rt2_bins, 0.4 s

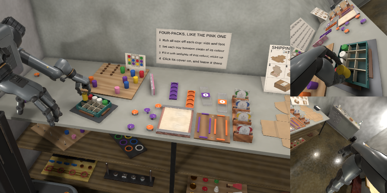R 494 -340 1377, 0 0 -100, 100 0 0, 96, tips 17 -13 122, 29 106 123, 6 107 125, -18 107 121. L 267 421 897, -1 0 -100, -94 -33 1, 16, tips 16 -23 124, 25 -67 125, 6 -44 63, -14 -43 56. Base. Camera 935 -900 1883, -17 79 -58, 98 19 -3

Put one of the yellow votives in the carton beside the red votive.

0 128 128 128 128 128 128 0 128 128 128 128 128 128 128 128 128 128 128 128 128 128 105 128 128 128 251 128 128 128 128 128 128 128 128 128 128 128 128 128 128 128
